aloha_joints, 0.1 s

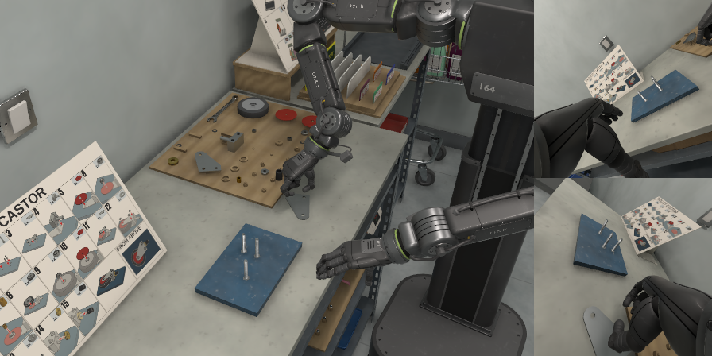R joints 59 87 -109 126 10 -59 112, 350 -404 52, 0 0 -100, 83 -56 0, 13, tips 14 20 90, 15 56 91, 5 37 58, -8 34 51, -18 33 47. L joints 73 1 -100 55 101 -19 -23, 590 -168 119, 12 -27 -96, -41 87 -29, 81, tips 13 10 103, 18 -89 104, 3 -90 105, -11 -90 102, -24 -88 86. Torso joints 839. Base. Camera 1316 101 938, -68 -42 -61, -52 85 0
[1.278, 0.016, -1.751, 0.965, 1.762, -0.333, -0.398, 1.00, 0.013, 0.010, 0.103, 0.018, -0.089, 0.104, 0.003, -0.090, 0.105, -0.011, -0.090, 0.102, -0.024, -0.088, 0.086, 1.038, 1.525, -1.905, 2.196, 0.166, -1.022, 1.947, 0.16, 0.014, 0.020, 0.090, 0.015, 0.056, 0.091, 0.005, 0.037, 0.058, -0.008, 0.034, 0.051, -0.018, 0.033, 0.047, 0.839, 0.000, 0.000, 0.000]

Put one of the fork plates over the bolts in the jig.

[1.277, 0.015, -1.748, 0.963, 1.765, -0.335, -0.403, 1.00, 0.013, 0.010, 0.103, 0.018, -0.089, 0.104, 0.003, -0.090, 0.105, -0.011, -0.090, 0.102, -0.024, -0.088, 0.086, 1.019, 1.538, -1.912, 2.214, 0.140, -1.037, 1.983, 0.11, 0.015, 0.023, 0.090, 0.015, 0.053, 0.092, 0.005, 0.037, 0.062, -0.008, 0.033, 0.055, -0.018, 0.033, 0.050, 0.839, 0.000, 0.000, 0.000]
